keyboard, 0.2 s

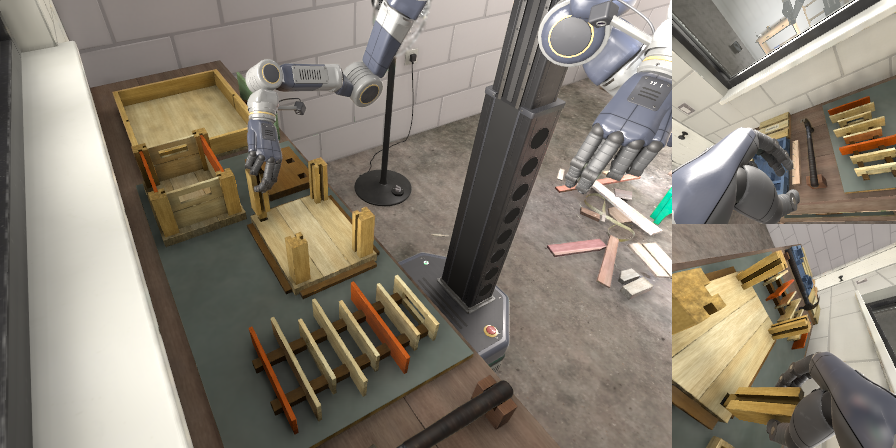R -190 613 803, -42 88 -22, 47 0 -88, 31, tips 15 21 124, 24 67 126, 6 68 125, -10 43 55, -22 42 51. L 331 355 471, -12 99 0, 65 8 76, 24, tips 15 -27 124, 24 -66 125, 7 -66 125, -10 -40 66, -22 -39 60. Base. Camera 1550, -1 68 73, 100 1 0

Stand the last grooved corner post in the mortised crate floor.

R> f5 s1 x15
